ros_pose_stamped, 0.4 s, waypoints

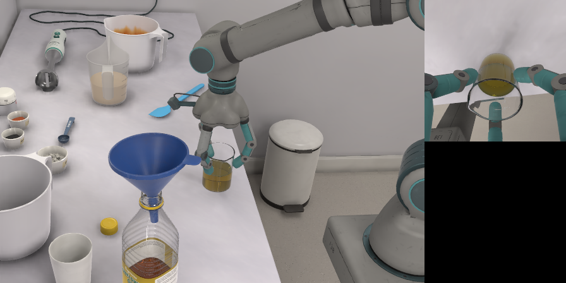R 363 -281 70, -3 6 -100, -65 -76 -2, 62, tips 0 -39 178, 36 20 178, -36 21 178. Camera 572 697 776, -16 -82 -55, -99 14 8
pose: {position: {x: 0.3629, y: -0.2810, z: 0.0704}, orientation: {x: -0.938, y: 0.346, z: 0.026, w: 0.021}}
gripper: {position: 0.0616}
thumb: {thumb_x: 0.0000, thumb_y: -0.0391, thumb_z: 0.1782}
index: {index_x: 0.0356, index_y: 0.0204, index_z: 0.1780}
middle: {middle_x: -0.0360, middle_y: 0.0208, middle_z: 0.1784}

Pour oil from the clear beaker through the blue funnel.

pose: {position: {x: 0.3624, y: -0.2800, z: 0.0712}, orientation: {x: -0.937, y: 0.346, z: 0.028, w: 0.021}}
gripper: {position: 0.0470}
thumb: {thumb_x: 0.0000, thumb_y: -0.0190, thumb_z: 0.1700}
index: {index_x: 0.0100, index_y: 0.0066, index_z: 0.1668}
middle: {middle_x: -0.0098, middle_y: 0.0060, middle_z: 0.1662}
